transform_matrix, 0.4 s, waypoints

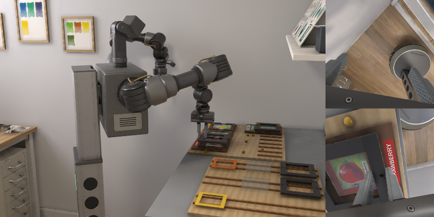R 455 24 65, 0 0 -100, -85 53 0, 21. L 377 514 231, 0 0 -100, 0 -100 0, 110. Base. Camera -221 -1693 650, 26 94 -23, 96 -27 -1
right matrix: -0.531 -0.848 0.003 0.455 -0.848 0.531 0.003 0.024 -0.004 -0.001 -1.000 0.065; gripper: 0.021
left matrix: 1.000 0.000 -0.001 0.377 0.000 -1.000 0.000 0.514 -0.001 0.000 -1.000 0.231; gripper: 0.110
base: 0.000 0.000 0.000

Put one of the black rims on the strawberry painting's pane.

right matrix: -0.530 -0.848 0.006 0.455 -0.848 0.531 0.001 0.024 -0.004 -0.005 -1.000 0.061; gripper: 0.011
left matrix: 1.000 0.000 0.000 0.377 0.000 -1.000 0.000 0.515 0.000 0.000 -1.000 0.230
